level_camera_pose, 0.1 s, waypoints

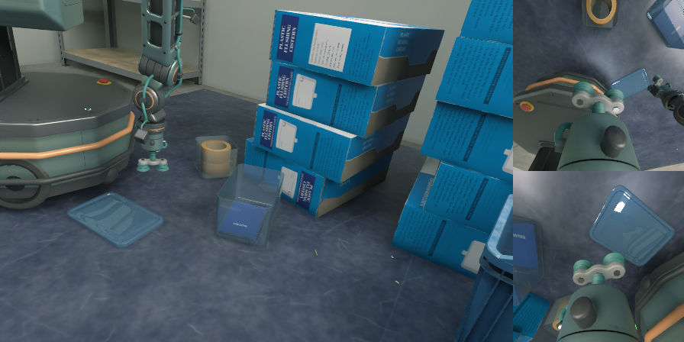R -222 430 812, 0 100 -1, -97 0 -25, 40. L -250 202 1075, 0 100 0, 23 0 -97, 40. Camera 591, 5 45 89, 99 -11 0
R445607453500600499403500475040 L438550519500600500523500403040

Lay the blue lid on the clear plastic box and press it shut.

R437610452501600498403501475040
